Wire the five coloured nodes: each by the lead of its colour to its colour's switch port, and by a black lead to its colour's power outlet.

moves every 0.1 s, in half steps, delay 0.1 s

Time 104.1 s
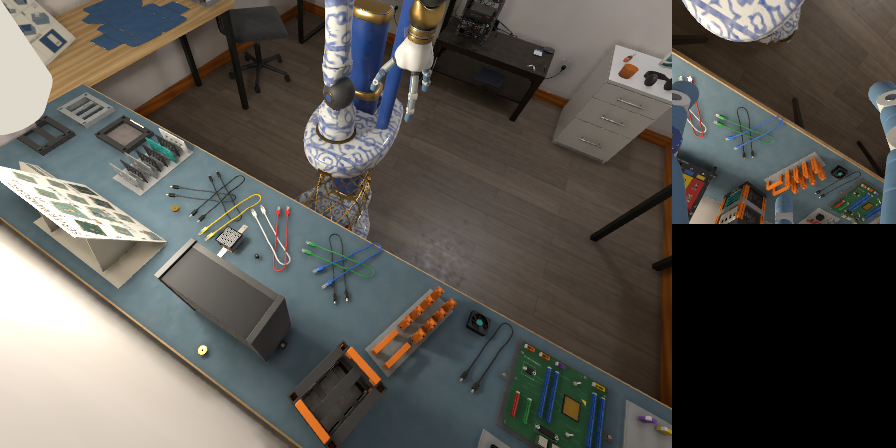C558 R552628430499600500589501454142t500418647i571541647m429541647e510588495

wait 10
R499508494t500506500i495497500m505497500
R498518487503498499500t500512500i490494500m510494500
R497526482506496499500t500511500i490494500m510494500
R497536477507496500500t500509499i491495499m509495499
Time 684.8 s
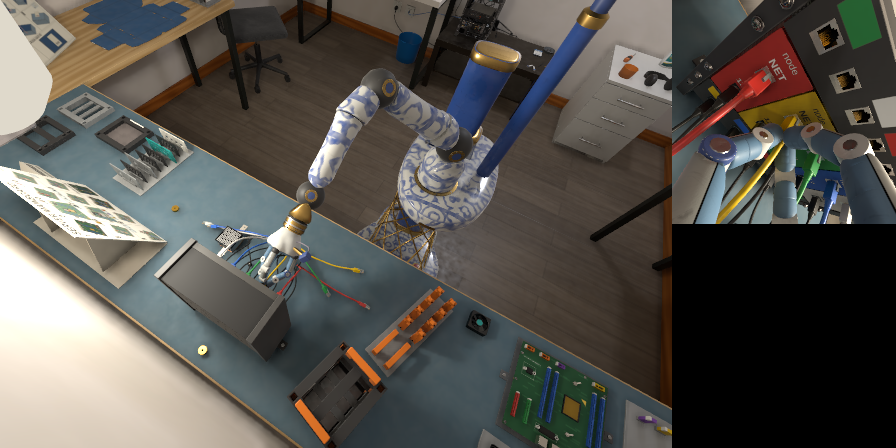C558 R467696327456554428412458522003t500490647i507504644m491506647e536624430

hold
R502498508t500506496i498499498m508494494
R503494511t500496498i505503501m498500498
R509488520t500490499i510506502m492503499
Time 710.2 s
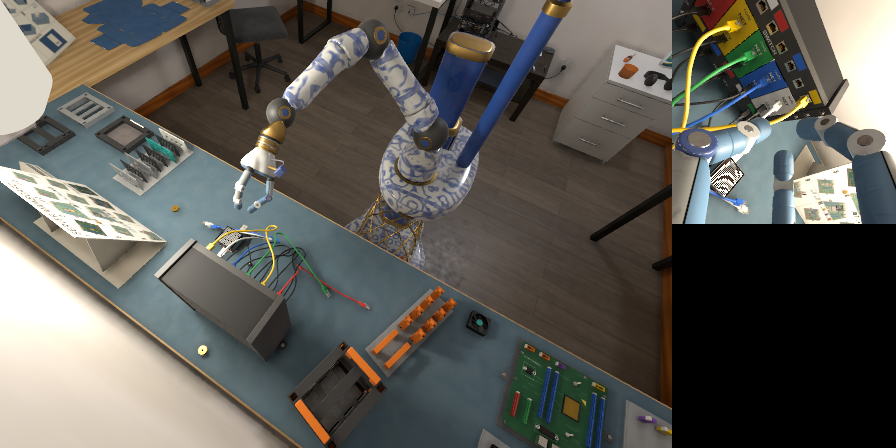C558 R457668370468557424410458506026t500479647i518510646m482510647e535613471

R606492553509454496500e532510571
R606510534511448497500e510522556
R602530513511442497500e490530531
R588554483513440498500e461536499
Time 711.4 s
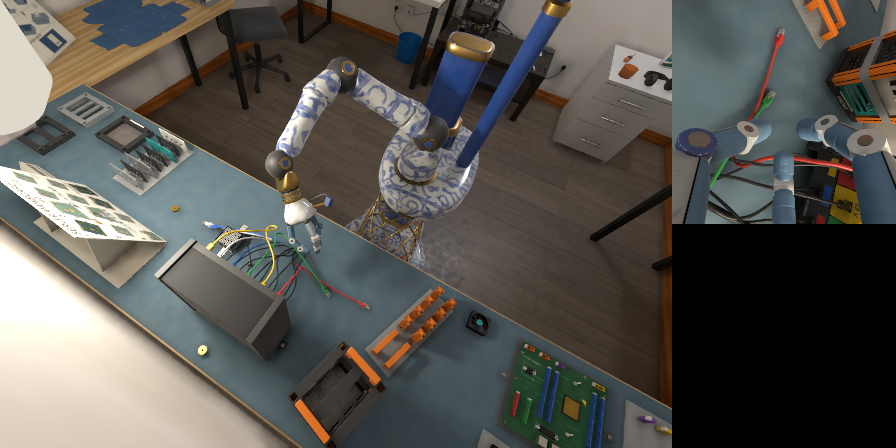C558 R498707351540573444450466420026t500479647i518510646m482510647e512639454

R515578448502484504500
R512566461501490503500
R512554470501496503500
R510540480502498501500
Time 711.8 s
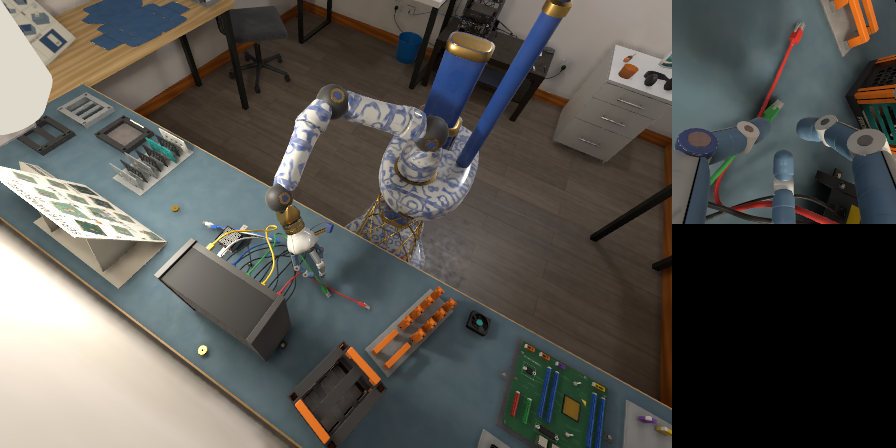C558 R501722342544574449458466416026t500479647i518510646m482510647e508649443

R509528489
R505514496
hold
R500500500
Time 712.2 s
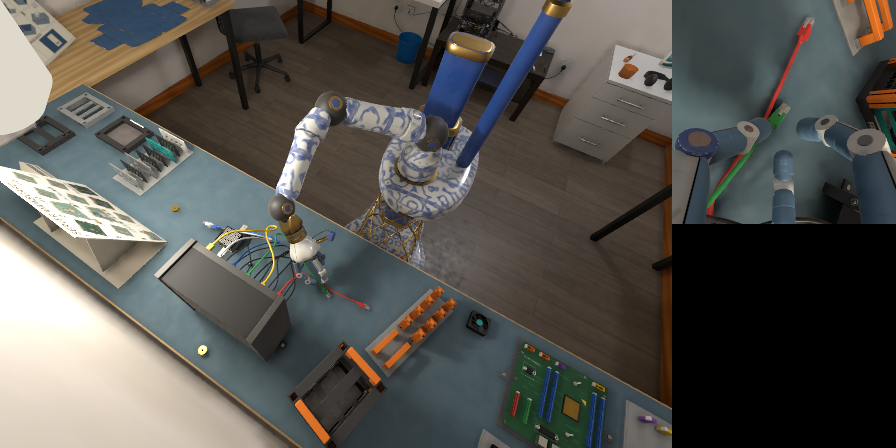C558 R502726341544574449459467415026t500479647i518510646m482510647e507651441

Rm500501500
hold
hold
hold
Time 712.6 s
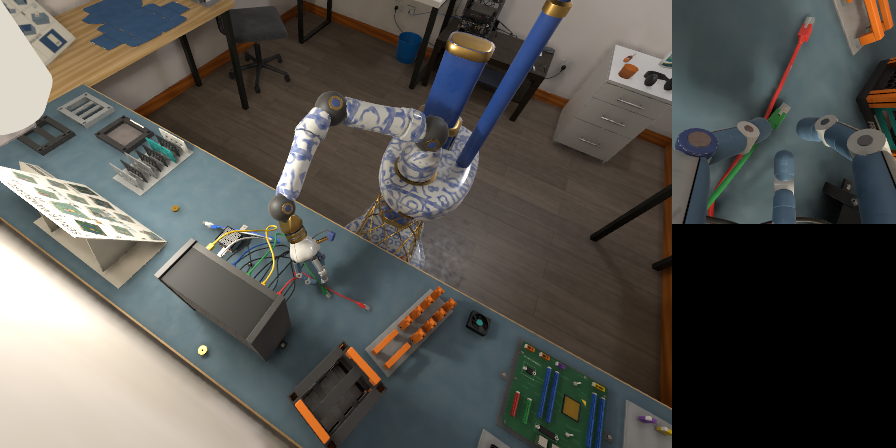C558 R502726341544574449459467415026t500479647i518510646m482511647e507651441

hold
hold
R504502498499500509500t500502499i499499499m502499499
R509504496498498515500t500505498i494497497m507496497
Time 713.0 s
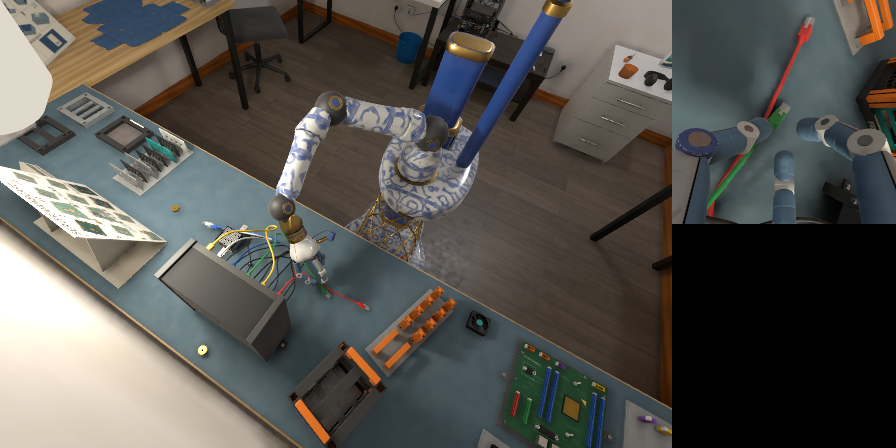C558 R502726340542575449459466415025t500479646i518510646m482510646e507650441

R515508495497498524500t500502499i498499499m502498499
R517512492497498531500t500504499i494497498m506496498
R521516489497496536500t500508497i490494496m510494495
R521518489496496533500t500497501i503502502m496502502
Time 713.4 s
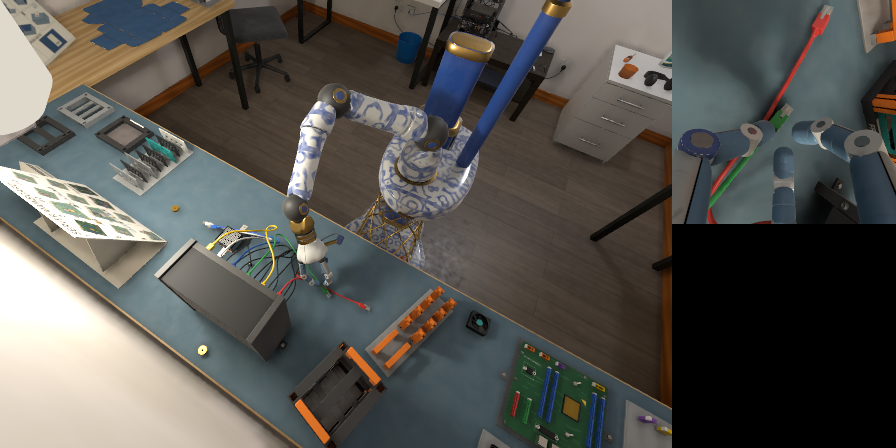C558 R505729339527581448469456415010t500486644i511506643m490506643e510642440

R518518490497498528500
R513518489498498522500t500494503
R506520490499498513500
R500518493
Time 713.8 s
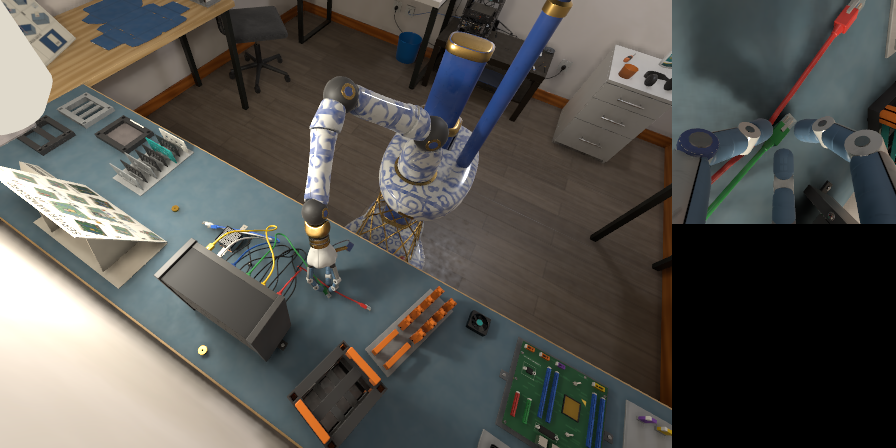C558 R508733336515584447479450416023t500480647i517510646m483509646e513636435

R498510499501500503500
hold
R500500500
hold
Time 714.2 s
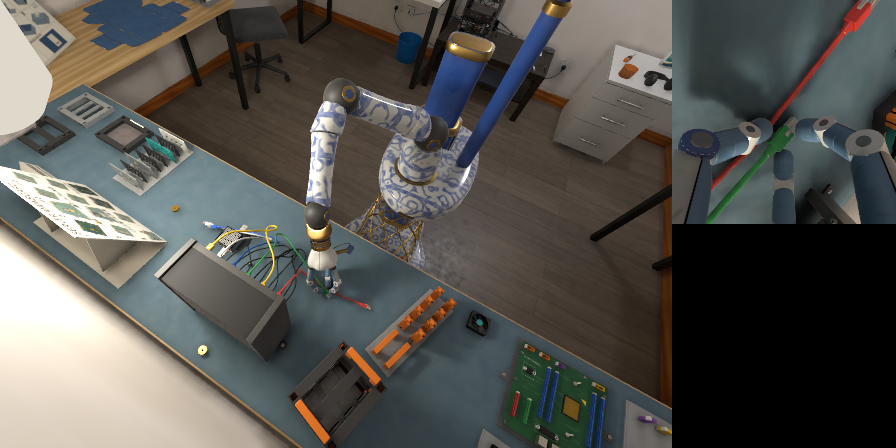C558 R507734336514584447479450416024t500480647i517510646m483510647e513636434

hold
hold
hold
hold
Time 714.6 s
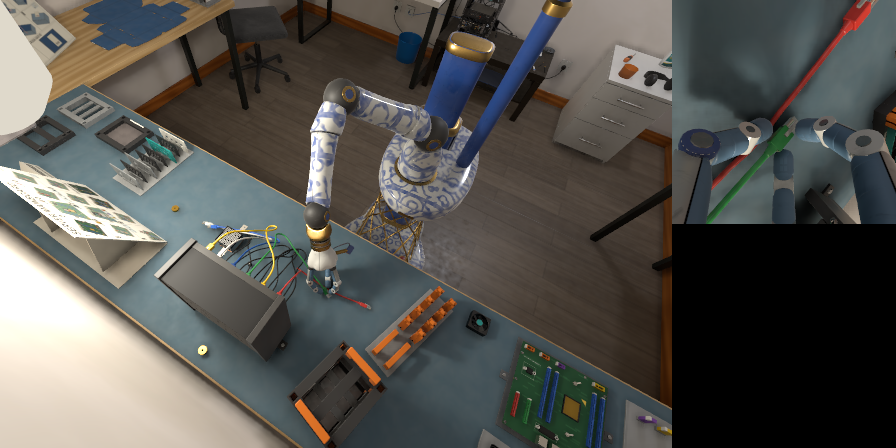C558 R507734336514584447479450416024t500480647i517510646m483510647e513636434

hold
Rt500502499i499499499m502499499
R499500497t500506498i495497498m506497497
Rt500505500i497498501m504498500
